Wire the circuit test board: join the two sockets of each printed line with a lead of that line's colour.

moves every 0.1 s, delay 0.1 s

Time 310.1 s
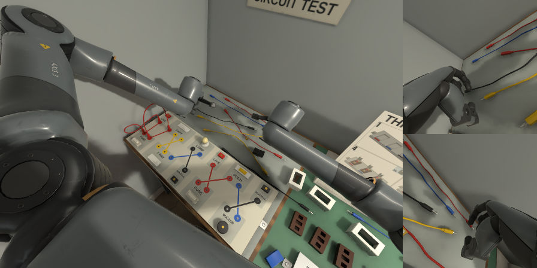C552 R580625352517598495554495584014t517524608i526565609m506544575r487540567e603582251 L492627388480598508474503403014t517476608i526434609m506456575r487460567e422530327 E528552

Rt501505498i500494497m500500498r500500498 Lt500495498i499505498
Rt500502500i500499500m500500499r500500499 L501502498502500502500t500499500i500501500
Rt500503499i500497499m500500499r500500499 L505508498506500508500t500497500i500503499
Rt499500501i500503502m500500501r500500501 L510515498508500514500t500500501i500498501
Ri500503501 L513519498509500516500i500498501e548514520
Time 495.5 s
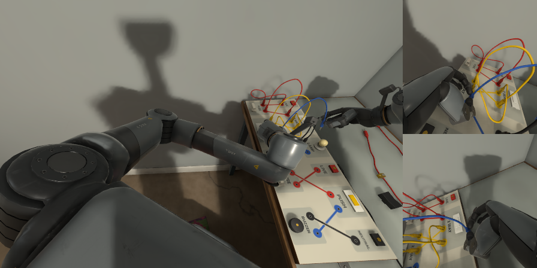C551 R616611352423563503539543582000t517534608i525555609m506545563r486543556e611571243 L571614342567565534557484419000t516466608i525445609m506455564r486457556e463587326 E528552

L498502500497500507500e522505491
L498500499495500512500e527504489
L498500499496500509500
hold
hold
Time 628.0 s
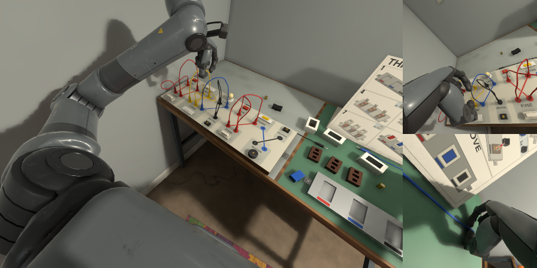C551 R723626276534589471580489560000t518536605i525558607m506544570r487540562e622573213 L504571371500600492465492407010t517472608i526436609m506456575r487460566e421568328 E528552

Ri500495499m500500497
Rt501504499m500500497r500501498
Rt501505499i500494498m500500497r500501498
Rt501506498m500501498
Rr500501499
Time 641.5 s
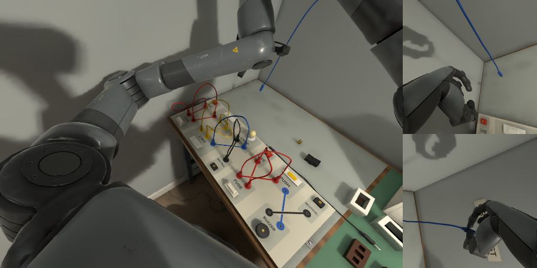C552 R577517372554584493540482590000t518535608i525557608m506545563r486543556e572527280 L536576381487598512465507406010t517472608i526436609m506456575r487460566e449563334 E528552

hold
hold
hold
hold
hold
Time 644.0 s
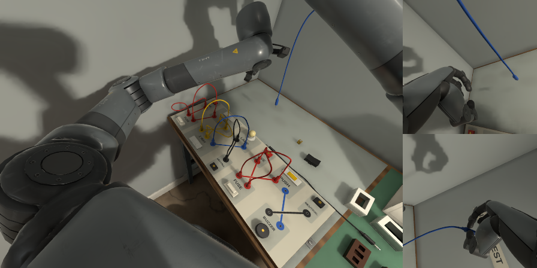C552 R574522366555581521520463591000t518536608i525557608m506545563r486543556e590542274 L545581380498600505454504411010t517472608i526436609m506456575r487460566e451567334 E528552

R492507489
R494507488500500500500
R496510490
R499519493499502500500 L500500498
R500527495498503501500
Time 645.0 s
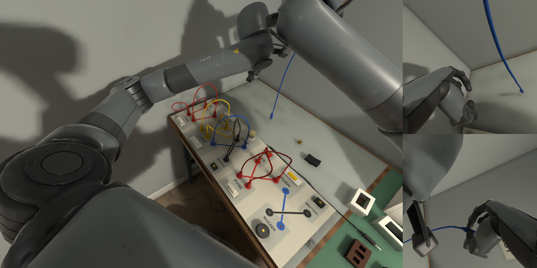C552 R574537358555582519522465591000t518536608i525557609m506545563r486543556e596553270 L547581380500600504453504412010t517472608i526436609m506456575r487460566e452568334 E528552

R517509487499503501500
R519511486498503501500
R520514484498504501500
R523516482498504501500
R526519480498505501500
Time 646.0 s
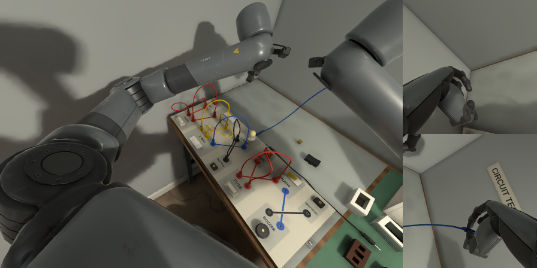C552 R600556340552585505538471588000t518536608i525557609m506545563r486543556e611567250 L547581380500600504453504412010t517472608i526436609m506456575r487460566e451568334 E528552

R529531479497506502500
R528532479498506502500
R527532479498506502500
R526533480498506501500
R526534480498506501500e503508477
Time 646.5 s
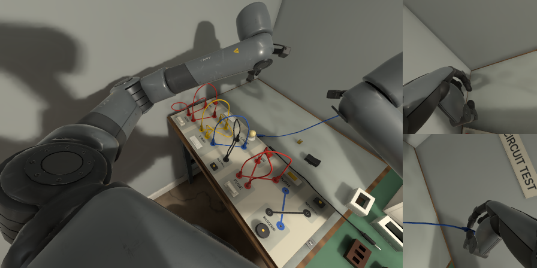C552 R616573329549587496548477584000t518536608i525557609m506545563r486543556e616575234 L547581380500600504453504412010t517472608i526436609m506456575r487460566e451568334 E528552

R526535481498506502500e502506479
R525535481498506502500
R525537481497506501500
R524537482498506501500
R523538483498506502500
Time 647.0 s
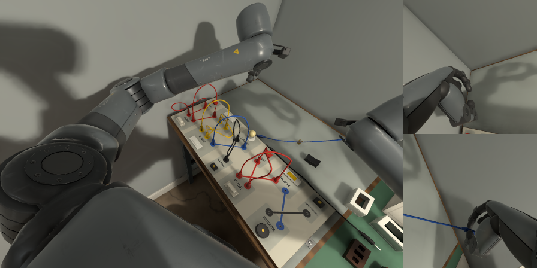C552 R631592319546588487558482579000t518536608i525557609m506545563r486543556e617580219 L547581380500600504453504412010t517472608i526436609m506456575r487460566e451568334 E528552

R521538483498506502500
R521539484498506502500
R519538485498506501500e497506497
R515533488498505501500e498505500
R510526491499504501500
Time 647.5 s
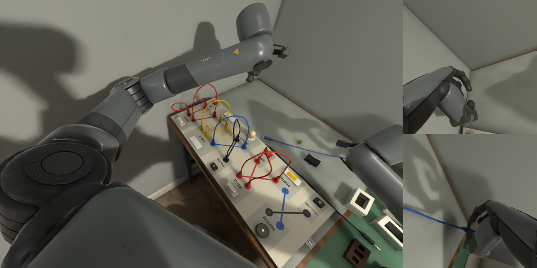C552 R643614310540589478568487573000t518536608i525557609m506545563r486543556e616584210 L547581380500600504453504412010t517472608i526436609m506456575r487460566e451568334 E528552

R506520494
R503516496
R500511497
R499507498
hold
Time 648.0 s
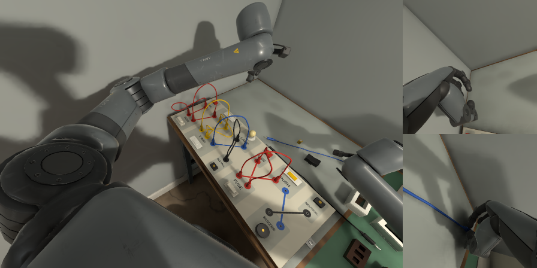C552 R646624308538589476570489570000t517536608i525557609m506545563r486543556e615586209 L547581380500600504453504412010t517472608i526436609m506456575r487460566e451568334 E528552

hold
hold
hold
hold
R499500498 L498500498
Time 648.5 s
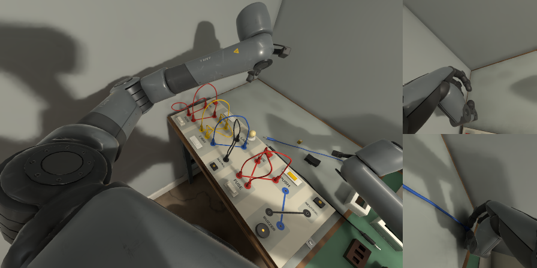C552 R646624308539589476570489570000t517536608i525557609m506545563r486543556e615586209 L547581380500600504453504412010t517472608i526436609m506456575r487460566e451568334 E528552

Ri500493496
L498500498
hold
hold
Rt501506497i499495497
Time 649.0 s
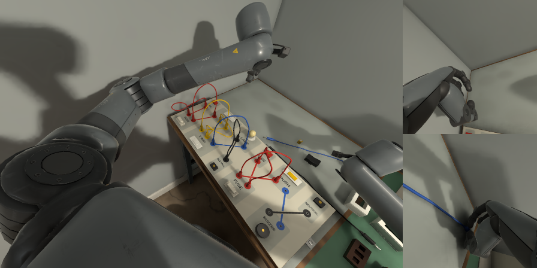C552 R646624308539589476570489570000t517536608i525557609m506545563r486543556e615586208 L546581379500600504453504412010t517472608i526436609m506456575r487460566e451568334 E528552

Rt501502499i500498499
Rt500499500i500501500
Rt500498500i500502500
Rt500497500i500503500
Rt500496500i500503500m500500501r500500501
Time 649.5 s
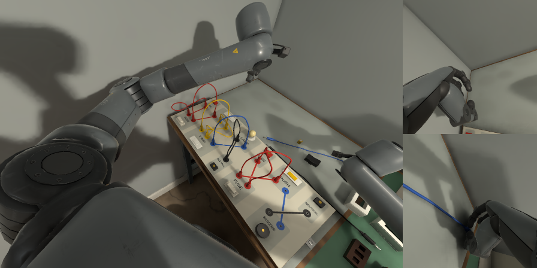C552 R646624308539589476570489570001t517535608i525558609m506545563r486543556e615586208 L546581379500600504453504412010t517472608i526436609m506456575r487460566e451568334 E528552

Rt500494500i501506500m500499505r500499505
Rm500498507
Rm500499508r500499505
Rm500500506r500499505
Rr500499505
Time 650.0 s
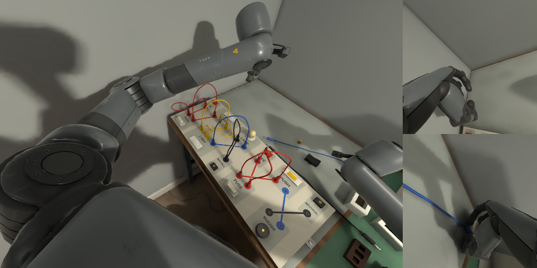C552 R646624308539589476570489570009t517528608i526564609m506543572r487541562e615586208 L546581379500600504453504412010t517472608i526436609m506456575r487460566e451568334 E528552

Rm500500502
hold
Rm500500501
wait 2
Re504493508
Re511478508
Re514469510
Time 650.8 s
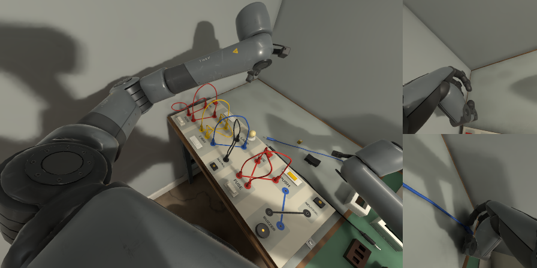C552 R646624308538589476570489570010t517528608i526565609m506544575r487540566e616584208 L546581379500600504453504412010t517472608i526436609m506456575r487460566e451568334 E528552

Re513468511
Re511469512
Re509470514
Re507471515
Re504476515
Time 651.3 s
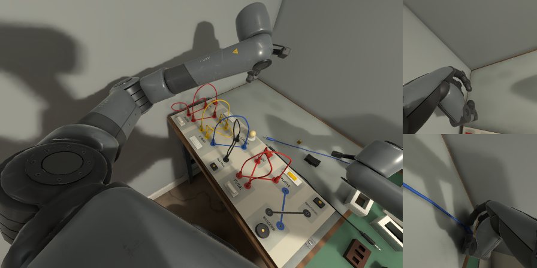C552 R646624308539589475570489570010t517528608i526565609m506544575r487540566e623566210 L546581379500600504453504412010t517472608i526436609m506456575r487460566e451568334 E528552

Re503476516
Re502477517
Re501479518
Re500479517
R499500499e499480517
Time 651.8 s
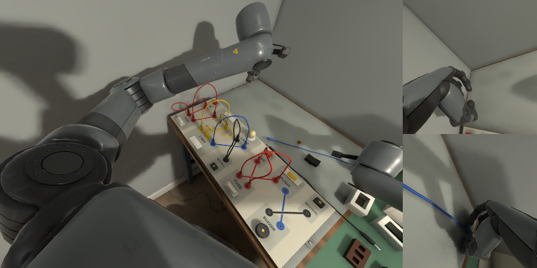C552 R646624307538589475570489570010t517528608i526565609m506544575r487540566e624550215 L546581379500600504453504412010t517472608i526436609m506456575r487460566e451568334 E528552

R500500499e498481518
Re497479519
Re496481520
Re495480520
Re493480524
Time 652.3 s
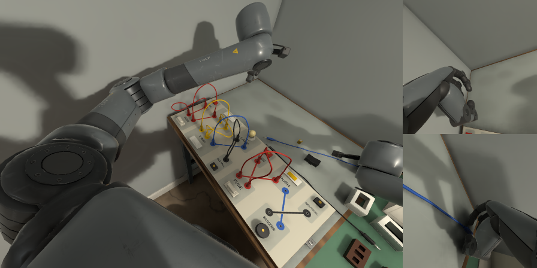C552 R646624308538589476570489570010t517528608i526565609m506544575r487540566e623538221 L546581379500600504453504412010t517472608i526436609m506456575r487460566e451568334 E528552

R499500499500499499500
hold
R500501498500500500500
hold
hold
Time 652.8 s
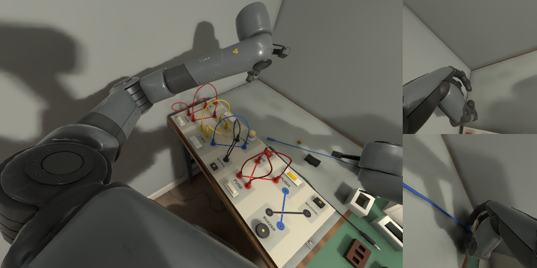C552 R646624308539589476570489571010t517528608i526565609m506544575r487540566e622532224 L546581379500600504453504412010t517472608i526436609m506456575r487460566e451568334 E528552

R499489499500500501500e498494505 L500502497501499501500
R499476499500501503500 L503505495501498502500
R500467498501502504500 L511512487502497502500
R500466498501502505500 L519520480502496503500
R501472498501501506500 L524525476502496504500
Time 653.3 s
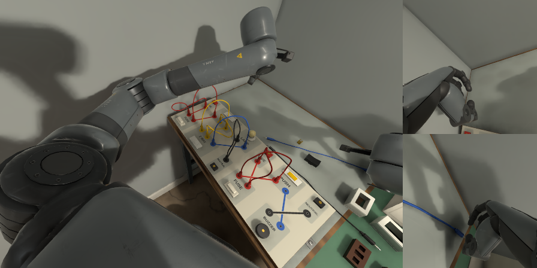C552 R646615307535590476571491569010t517528608i526565609m506544575r487540566e622528220 L549583377498600506455504411010t517472608i526436609m506456575r487460566e454568333 E528552

R503482498502501505500 L526528475502497504500
R504490497502501504500 L526530475502497503500e529508494
R504495496502502504500 L525531476502497503500e529506493
R504500496503502505500 L524532477502497503500e530507491
R506504496504501504500 L522533478502496503500e530508490
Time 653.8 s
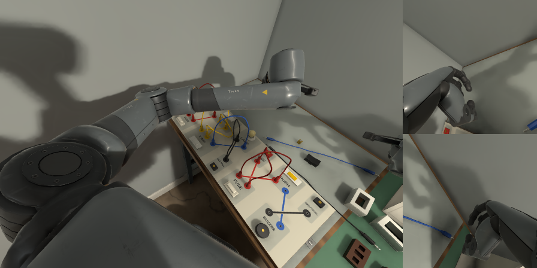C552 R647606307526594478574495568010t517528608i526565609m506544575r487540566e621525214 L562598365490599509461505408010t517472608i526436609m506456575r487460566e467573331 E528552

R506510496504501504500 L516529484502496504500
R504513496504501504500 L510522490501497503500
R501508497503501503500 L504513495501499502500
R499503498
hold
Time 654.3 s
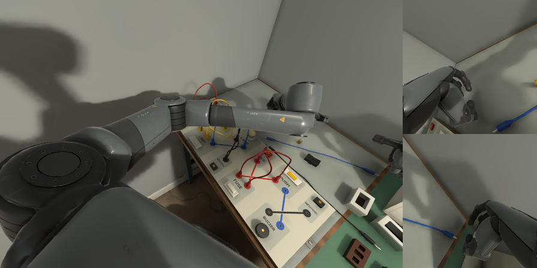C552 R649610306518597484575497566010t517528608i526565609m506544575r487540566e621526210 L570612358484598511466505406010t517472608i526436609m506456575r487460566e477576327 E528552

hold
hold
L497490496497498500500
L494482490494495500500
L488487478494494499500
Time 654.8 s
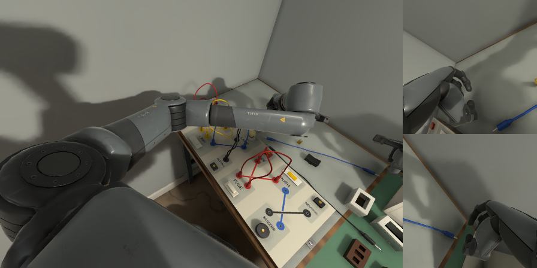C552 R649610306518597485575497566010t517528608i526565609m506544575r487540566e621526210 L570610357484598509467503406010t517472608i526436609m506456575r487460566e477576327 E528552

L484500469495493498500
L487512474499494496500
L493519484502496495500
L496514492502498497500
L499505497501500499500
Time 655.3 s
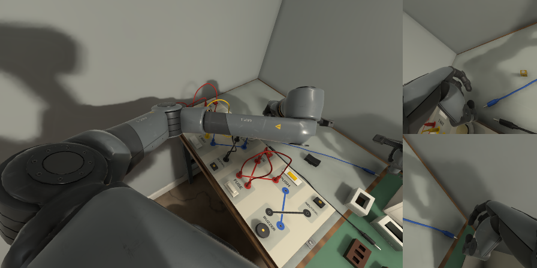C552 R650610306518597485575497566010t517528608i526565609m506544575r487540566e621526211 L565611346489599503477500403010t517472608i526436609m506456575r487460566e474582325 E528552

hold
hold
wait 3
L499500500
hold
hold
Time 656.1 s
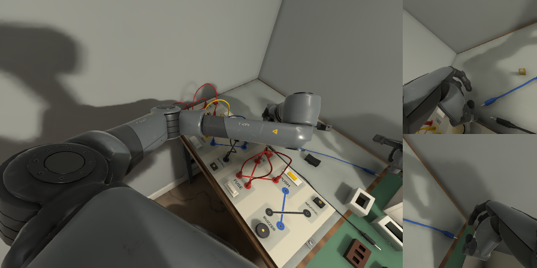C552 R649610306518597485575497566010t517528608i526565609m506544575r487540566e621526210 L564612345490599504477501403010t517472608i526436609m506456575r487460566e473583325 E528552

hold
R497504500496500494500e500499523
R494509502493500489500
R491512504492499487500
R491514503491499487500
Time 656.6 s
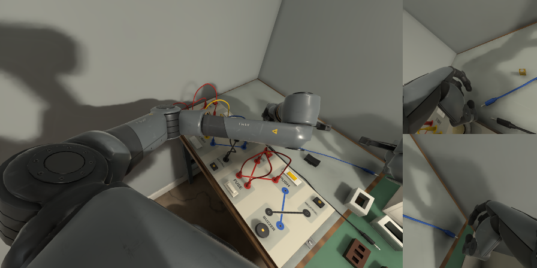C552 R648612307528594478575493566010t517528608i526565609m506544575r487540566e621526215 L564612346490599504477501403010t517472608i526436609m506456575r487460566e473583325 E528552

R492515503491500486500
R492516502491500486500
R493516502491499487500
R495514501492499488500e496520529
R497513499495499493500
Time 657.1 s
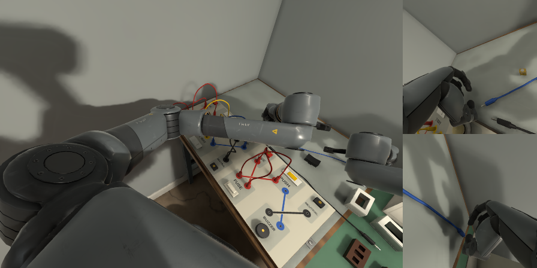C552 R645620308550579464571486569010t517528608i526565609m506544575r487540566e620531232 L564612345490599504477501403010t517472608i526436609m506456575r487460566e473583325 E528552

R499512498
R500509499500500499500
R499508499
R499504499
L499501499
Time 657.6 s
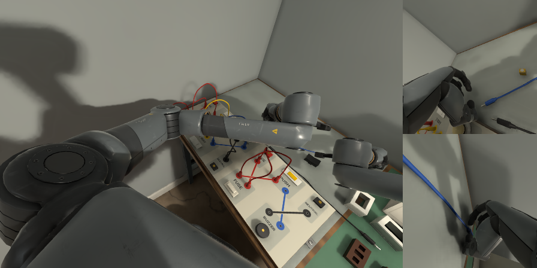C552 R645625308554575462570484569010t517528608i526564608m506544575r487540566e620536237 L564612346490599504477501403010t517472608i526436609m506456575r487460566e473583325 E528552

R500502498
Ri500500501
Rt500502500i500498501
Rt500505500i499496500
R501502498i499495500
Ri499495500
Ri499495500
Rt500502500i499495500
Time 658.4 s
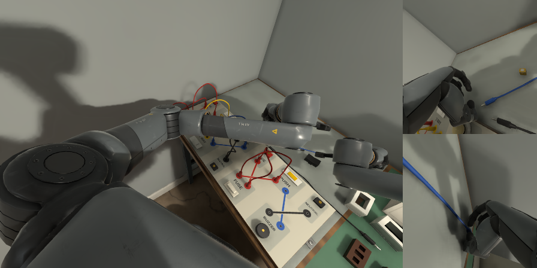C552 R646625309554575462570484569003t517532608i525561609m506544575r487540566e620536236 L564612345490599504477501403010t517472608i526436609m506456575r487460566e473583325 E528552

Rt500502500i499495500
Rt500503500i499495500
Rt500499500i499495500
Rt501503498i500497498m500500499
Rt502507496i500494496m500500497r500500497
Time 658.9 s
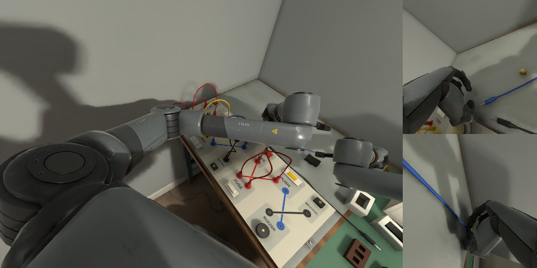C552 R646624309554575462570484569000t517534608i525556609m506544575r487540566e620536236 L564612345490599504477501403010t517472608i526436609m506456575r487460566e473583325 E528552

Rt502511495i499492494
Rm500500497r500500497
R499500497500500501500i499490495m500500497r500500497
R499493498502500504500m500500497r500500497
R499484499504501507500t502509496i500491495m500500497r500500497
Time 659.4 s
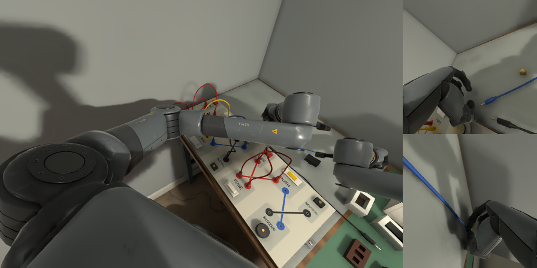C552 R645625308554575462570485569000t517535607i525556609m506544571r487540562e620536236 L564612345490599504477501403010t517472608i526436609m506456575r487460566e473583325 E528552

R498479500506501510500t502506498i500495497m500500497r500500497
R496480500508501513500t502504498m500500497
R496484500508502514500t501504498m500500497r500501498
R497488501508503514500m500500497e500493492
R499492500507504514500t501505498m500501498r500501499
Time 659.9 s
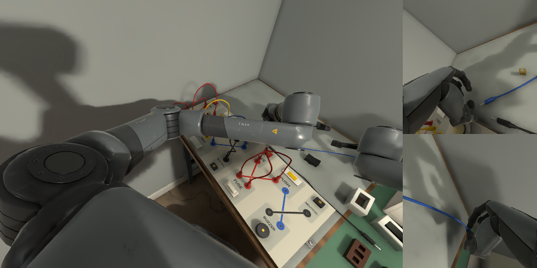C552 R644616309537588471574491566000t517534608i525556609m506544566r487541558e622530225 L564612346490599504477501403010t517472608i526436609m506456575r487460566e473583325 E528552

R500494499507504513500
R500496498506503511500m500501499r500501499
R500498498504503509500
R500500499502502505500
hold
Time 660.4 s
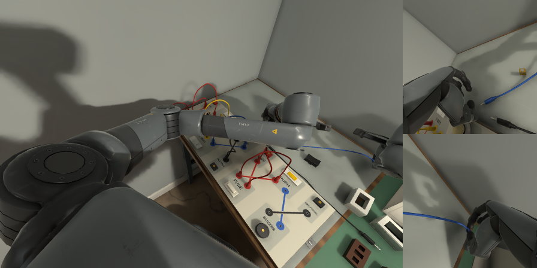C552 R643613310514597480579501561000t517535607i525556609m506545563r486542557e622528218 L564612346490599504477501403010t517472608i526436609m506456575r487460566e473583325 E528552

hold
hold
L503504497503499507500
L507508495507498513500
L510511494508498515500
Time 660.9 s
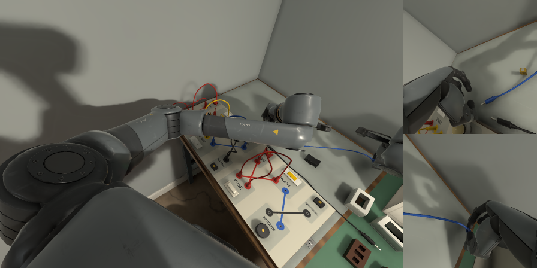C552 R643613310513597480579502561000t517535607i525556609m506545563r486542557e622528217 L565613345486599505477502403010t517472608i526436609m506456575r487460566e476582324 E528552

L510514494508498515500e534487491
L508515494508498515500e533483491
L507515495508498515500e534483488
L506514496507498515500e533488483
L504513497507498514500
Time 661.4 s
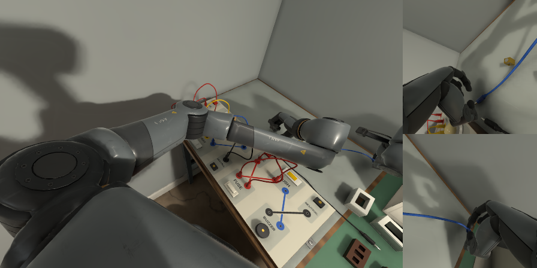C552 R643613310513597480579502561000t517535607i525556609m506545563r486542557e622528217 L569620343458589518479510403010t517472608i526436609m506456575r487460566e493575320 E528552

L501512497504499509500
L499511498
L498510499
L498508499
hold
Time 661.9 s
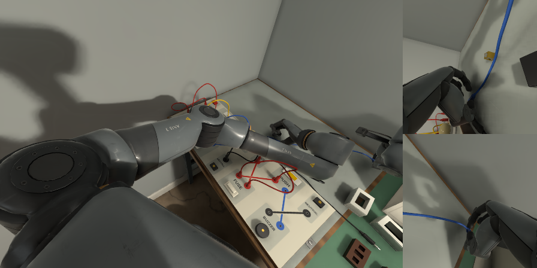C552 R643613310513597480579502561000t517535607i525556609m506545563r486542557e622528217 L570626343445581523479513403010t517472608i526436609m506456575r487460566e500575314 E528552

hold
hold
hold
Lt500495500i499505500
L498501500
hold
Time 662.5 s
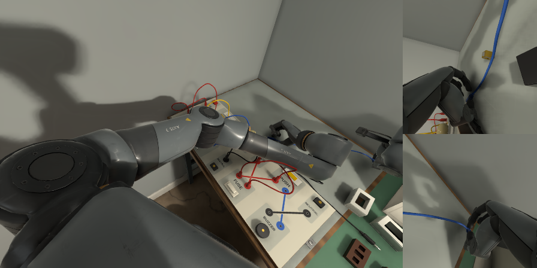C552 R643613310513597480579502561000t517535607i525556609m506545563r486542557e622528217 L570626343446581523479513403009t517471608i525437609m506456575r487460566e500576314 E528552

Li499505500
hold
Lt500498500i499504500
Lt500497500i499504500
Lt500496500i499505500
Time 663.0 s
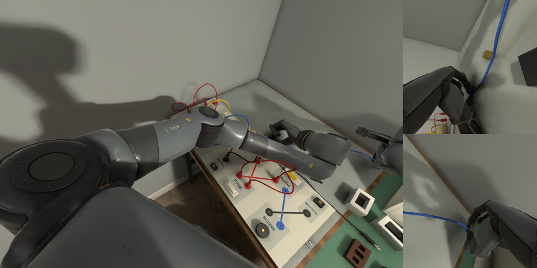C552 R643613310513597480579502561000t517535607i525556609m506545563r486542557e622528217 L570626343446581523479513403001t517467608i525443609m506456575r487460566e500576314 E528552

Lt501498498i500503498m500500499
Lt502494496i500506496m500500497r500500497
Lt502491495i499509494
Li499508495m500500497r500500497
R499499498 L499500498500500499500t502489496i499510495m500500497r500500497
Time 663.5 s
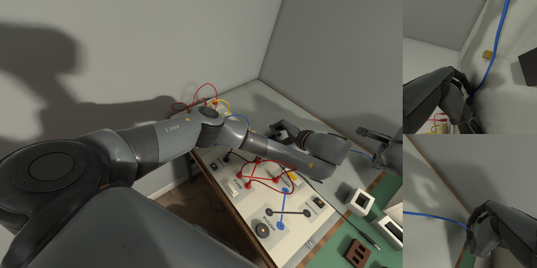C552 R643613310513597480579502561000t517535607i525556609m506545563r486542557e622528217 L570626343446581523479513403000t517466607i525444608m506456572r487459564e500576314 E528552

R498495499501498502500 L498493499498501496500m500500497
R496489500502496505500 L497484500496502492500t502491496i499509495m500500497r500500497
R491483501502495507500 L496474501494503488500t502495497i500506496m500500497r500500497e481486521
R485479503503495508500 L494469500492504486500i500505497m500500497e476481525
R478477505503495509500 L492466501491504485500t502494497i500506496m500500497r500499498e472487522
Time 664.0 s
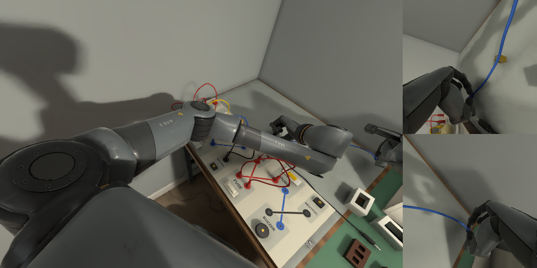C552 R641608311507598483576506565000t517535607i525556609m506545563r486542557e621527214 L569620343456588519478510403000t516465608i525445609m506456568r487459560e493573320 E528552

R473476507503494510500 L490466502491504484500t502493497i500507496m500500497r500499498e469495518
R468475509504494510500 L488467502491505485500t502491496i499508495m500499498
R464475510504495509500 L486468502491505485500t502490496i499509495r500499499
R460475511503495509500e497490514 L484468503491505485500t502489495i499510494m500499499
R457476511503495509500 L481469503491504485500
